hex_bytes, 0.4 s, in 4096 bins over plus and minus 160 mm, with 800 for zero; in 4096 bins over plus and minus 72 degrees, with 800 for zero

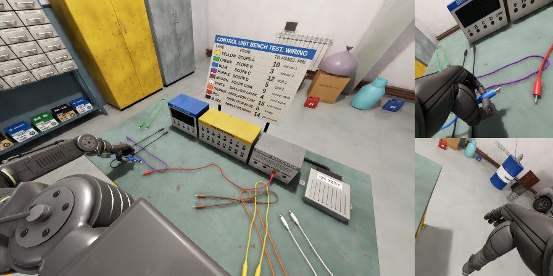R 588 417 -88, -2 100 5, 90 0 43, 81, tips 13 -10 103, 18 89 104, 3 90 105, -11 90 102, -24 88 86. L -359 557 400, 18 97 -13, -35 -6 -93, 0, tips 16 -29 90, 15 -47 92, 6 -37 55, -8 -33 50, -18 -33 45. Base. Head 35 46. Camera 605, 0 72 70, 100 0 0

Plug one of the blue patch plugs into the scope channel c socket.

803804802800800800000800800800800800800800800800800800800800800800A684A979C77888B4DFFFF8008008008008008008007F37F98017F47F87FD7F37F9800800800800800
